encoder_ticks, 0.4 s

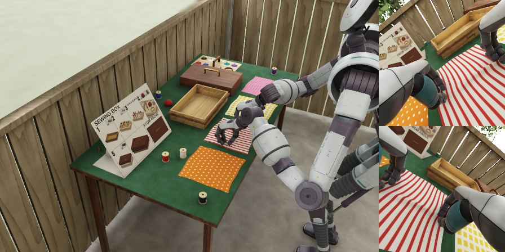R joints 59 25 -63 123 5 -100 69, 572 31 18, 3 0 -100, 100 -6 3, 0, tips 23 53 149, 30 71 152, 6 74 153. L joints 28 35 -15 128 19 -81 29, 588 228 19, 3 0 -100, -100 6 -3, 10, tips 22 -46 151, 30 -74 154, 6 -77 154. Torso joints 451. Base. Camera 118 1625 1158, 36 -73 -58, -89 -45 1
2718,2335,1328,3446,2105,912,2837,0,23,53,149,30,71,152,6,74,153,2372,2448,1872,3508,2265,1124,2378,10,22,-46,151,30,-74,154,6,-77,154,451,0,0,2048

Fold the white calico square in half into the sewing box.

2720,2333,1329,3444,2107,910,2835,0,22,52,151,30,70,153,6,74,153,2373,2448,1872,3506,2266,1124,2377,27,21,-33,154,30,-80,155,6,-80,155,451,0,0,2048
